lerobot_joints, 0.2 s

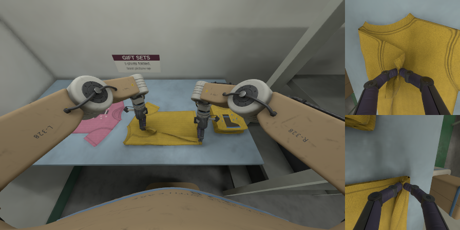R joints 82 -12 -145 36 -61 54 -35, 386 -150 31, -39 0 -92, -92 0 39, 0, tips 0 -8 146, 0 8 147. L joints 84 -9 -145 32 -54 46 -34, 464 169 35, -17 0 -99, 99 0 -17, 0, tips 0 0 144, 0 -16 145. Torso joints 557. Base. Head 0 52. Camera 95 0 619, 61 0 -79, 0 -100 0
{"right_j1.pos": 82.1, "right_j2.pos": -11.5, "right_j3.pos": -144.6, "right_j4.pos": 36.0, "right_j5.pos": -61.4, "right_j6.pos": 53.7, "right_j7.pos": -35.0, "right_grip.pos": 0, "right_thumb_x.pos": 0.0, "right_thumb_y.pos": -8.0, "right_thumb_z.pos": 146.1, "right_index_x.pos": 0.0, "right_index_y.pos": 8.4, "right_index_z.pos": 147.4, "left_j1.pos": 83.6, "left_j2.pos": -9.2, "left_j3.pos": -144.9, "left_j4.pos": 32.2, "left_j5.pos": -54.4, "left_j6.pos": 46.0, "left_j7.pos": -34.4, "left_grip.pos": 0, "left_thumb_x.pos": 0.0, "left_thumb_y.pos": 0.1, "left_thumb_z.pos": 143.9, "left_index_x.pos": 0.0, "left_index_y.pos": -16.2, "left_index_z.pos": 144.8, "t1.pos": 556.6, "forward.pos": 0.0, "left.pos": 0.0, "turn_left.pos": 0.0, "pan.pos": 0.1, "tilt.pos": 52.0}

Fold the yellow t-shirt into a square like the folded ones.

{"right_j1.pos": 82.4, "right_j2.pos": -10.9, "right_j3.pos": -143.1, "right_j4.pos": 37.1, "right_j5.pos": -62.1, "right_j6.pos": 52.3, "right_j7.pos": -35.2, "right_grip.pos": 0, "right_thumb_x.pos": 0.0, "right_thumb_y.pos": 18.2, "right_thumb_z.pos": 130.5, "right_index_x.pos": 0.0, "right_index_y.pos": -29.8, "right_index_z.pos": 121.4, "left_j1.pos": 84.1, "left_j2.pos": -8.5, "left_j3.pos": -143.3, "left_j4.pos": 33.8, "left_j5.pos": -55.4, "left_j6.pos": 44.4, "left_j7.pos": -34.9, "left_grip.pos": 0, "left_thumb_x.pos": 0.0, "left_thumb_y.pos": -19.8, "left_thumb_z.pos": 130.9, "left_index_x.pos": 0.0, "left_index_y.pos": 16.5, "left_index_z.pos": 127.0, "t1.pos": 556.6, "forward.pos": 0.0, "left.pos": -0.2, "turn_left.pos": 0.0, "pan.pos": 0.0, "tilt.pos": 52.0}
